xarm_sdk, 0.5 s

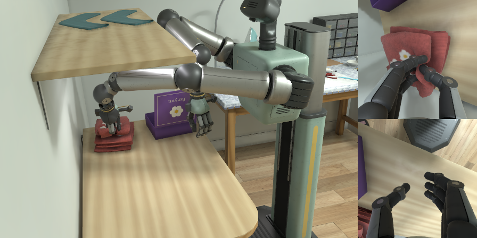R 332 -27 98, 0 0 -100, -41 91 -1, 30, tips 0 -25 145, 23 23 147, 0 23 146, -23 22 147. L 663 -177 103, -10 -53 -84, 15 83 -54, 1, tips 0 12 142, 23 10 142, 0 -6 148, -23 4 144. Base. Camera 708 1235 750, -21 -89 -41, -97 25 -5
right.set_servo_cartesian([332.5, -26.9, 98.2, -179.7, 0.1, -155.7])
right.set_gripper_position(205)
right.move_thumb(0.0, -24.9, 145.0)
right.move_index(23.0, 23.2, 146.6)
right.move_middle(0.0, 23.2, 146.4)
right.move_ring(-23.0, 22.2, 147.0)
left.set_servo_cartesian([663.1, -176.9, 102.9, -147.3, -0.2, 169.7])
left.set_gripper_position(7)
left.move_thumb(0.0, 12.3, 142.5)
left.move_index(23.0, 10.4, 141.5)
left.move_middle(0.0, -6.4, 148.4)
left.move_ring(-23.0, 3.6, 143.9)
base.move(0.0, 0.0, 0.0)

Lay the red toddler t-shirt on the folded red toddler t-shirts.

right.set_servo_cartesian([332.5, -27.1, 98.2, -179.7, 0.1, -155.7])
right.set_gripper_position(207)
right.move_thumb(0.0, -24.8, 145.1)
right.move_index(23.0, 23.3, 146.5)
right.move_middle(0.0, 23.7, 146.5)
right.move_ring(-23.0, 21.7, 146.5)
left.set_servo_cartesian([664.0, -168.7, 100.5, -147.3, -0.5, 163.6])
left.set_gripper_position(0)
left.move_thumb(0.0, -3.2, 135.0)
left.move_index(23.0, 10.9, 141.2)
left.move_middle(0.0, 10.9, 140.2)
left.move_ring(-23.0, 8.9, 141.3)
